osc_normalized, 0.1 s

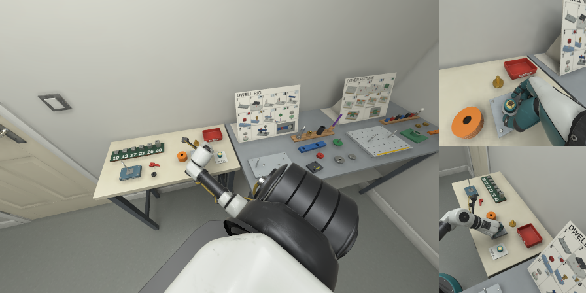R 487 -365 37, 49 12 -87, 24 -97 0, 27, tips 15 17 124, 15 76 126, 6 43 74, -10 40 66, -22 39 60. Base. Head -47 49. Camera 44 -61 694, 44 -48 -76, -74 -68 0

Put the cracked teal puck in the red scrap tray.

[0.000, 0.000, 0.000, 0.000, 0.000, 0.000, 0.48, 0.004, 0.034, 0.003, 0.000, -0.018, 0.000, 0.000, 0.000, 0.000, 0.000, 0.000, 0.000, 0.000, 0.000, 0.000, 0.000, 0.000, 0.000, 0.000, 0.000]
